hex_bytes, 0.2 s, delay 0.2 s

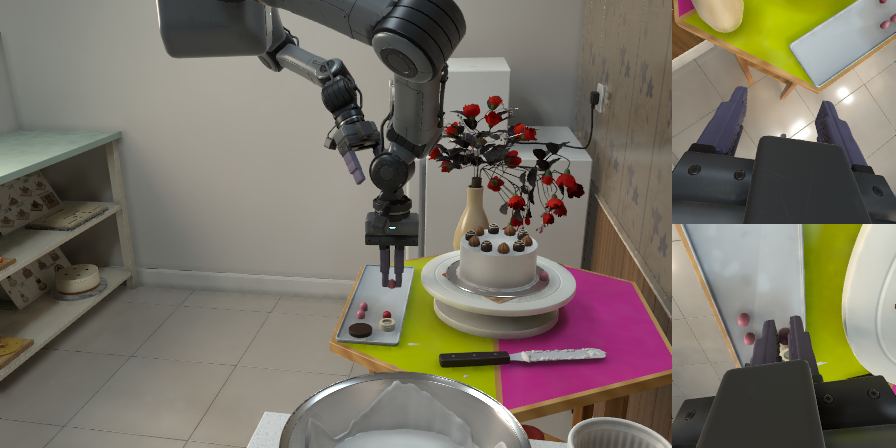R 89 487 1062, -1 100 -4, 99 0 -13, 13. L 75 370 1378, 35 78 -51, -82 0 -57, 70. Base. Camera 553, -1 33 94, 100 3 0

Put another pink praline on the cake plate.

88990F70A7E9804655E27800800800800800800404800800800
